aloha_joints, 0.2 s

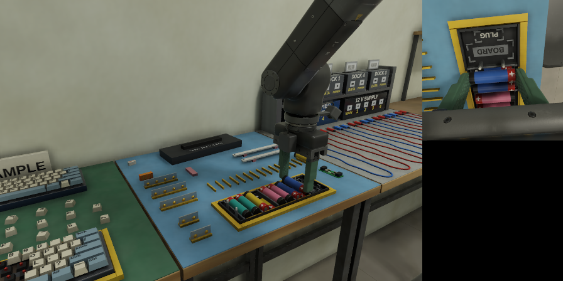R joints -5 28 110 0 41 95, 425 -34 34, 0 0 -100, -100 1 0, 64. Torso joints 429. Base. Camera 17 410 337, 82 -46 -34, -50 -87 -2
[-0.082, 0.494, 1.927, 0.006, 0.718, 1.659, 0.58, 0.429, 0.000, 0.000, 0.000]

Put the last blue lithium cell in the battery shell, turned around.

[-0.086, 0.511, 1.933, 0.002, 0.697, 1.662, 0.53, 0.429, 0.000, 0.000, 0.000]
